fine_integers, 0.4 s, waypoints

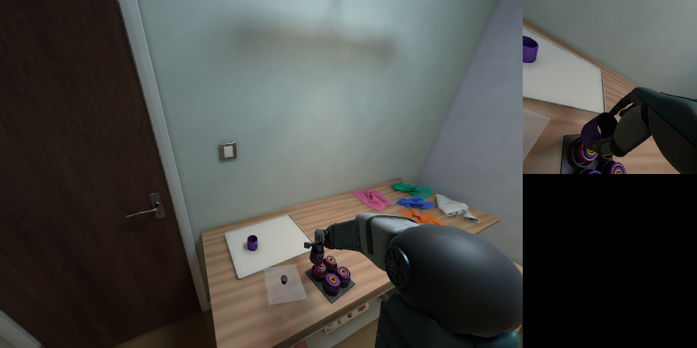R 550 -35 923, 2 0 -100, 99 -10 2, 32, tips 15 14 125, 15 77 125, 6 45 63. Base. Camera 31 177 1530, 90 4 -44, 4 -100 0
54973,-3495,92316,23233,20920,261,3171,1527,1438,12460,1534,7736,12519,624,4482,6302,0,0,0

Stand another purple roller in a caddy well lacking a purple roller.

53642,-5406,92240,23635,20546,151,1655,1623,2626,12344,1628,6659,12358,626,4488,6298,-10,-1,-1
